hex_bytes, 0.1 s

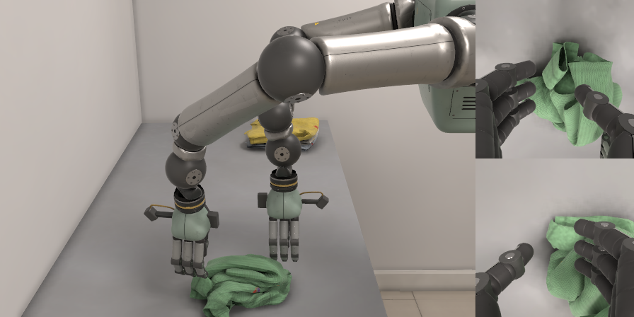R 85 691 1340, 1 100 -2, -10 -2 -99, 42, tips 0 -32 145, 23 28 147, 0 28 147, -23 28 147. L -102 652 1224, 3 96 26, 28 -26 93, 40, tips 0 30 145, 23 -27 147, 0 -27 147, -23 -27 147. Base. Camera 763, -1 33 94, 100 3 0

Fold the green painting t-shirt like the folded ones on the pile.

800800800801801814B8C8008008008008008008008008008008008008008008008007F7812B3980080E806800800800800800800800800800800800800
